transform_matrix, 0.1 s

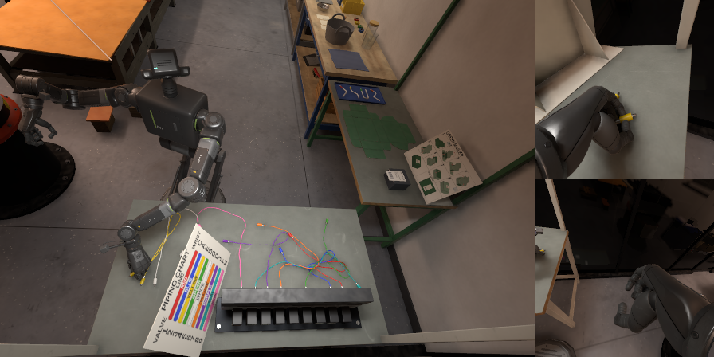R 372 -371 1163, 6 35 -93, 99 -17 0, 14, tips 18 26 106, 17 68 108, 6 44 74, -10 40 66, -22 40 59. L 672 138 846, 32 -16 -93, -46 -89 0, 2, tips 18 -34 106, 19 -56 108, 7 -44 71, -10 -40 63, -21 -40 57. Base. Camera 796 610 2057, -58 -6 -81, -31 94 15
right matrix: 0.158 0.986 0.061 0.372 0.920 -0.170 0.353 -0.371 0.359 0.000 -0.933 1.163; gripper: 0.014; thumb: 0.018 0.026 0.106; index: 0.017 0.068 0.108; middle: 0.006 0.044 0.074; ring: -0.010 0.040 0.066; little: -0.022 0.040 0.059
left matrix: 0.830 -0.457 0.318 0.672 -0.427 -0.889 -0.163 0.138 0.358 -0.001 -0.934 0.846; gripper: 0.002; thumb: 0.018 -0.034 0.106; index: 0.019 -0.056 0.108; middle: 0.007 -0.044 0.071; ring: -0.010 -0.040 0.063; little: -0.021 -0.040 0.057
base: 0.000 0.000 0.000

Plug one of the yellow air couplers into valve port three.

right matrix: 0.158 0.986 0.061 0.372 0.920 -0.170 0.354 -0.371 0.359 0.000 -0.933 1.163; gripper: 0.015; thumb: 0.017 0.026 0.107; little: -0.021 0.040 0.059
left matrix: 0.830 -0.457 0.319 0.673 -0.427 -0.890 -0.163 0.139 0.359 -0.001 -0.933 0.855; gripper: 0.000; thumb: 0.018 -0.040 0.104; index: 0.020 -0.049 0.104; middle: 0.007 -0.044 0.068; ring: -0.010 -0.040 0.060; little: -0.020 -0.040 0.055
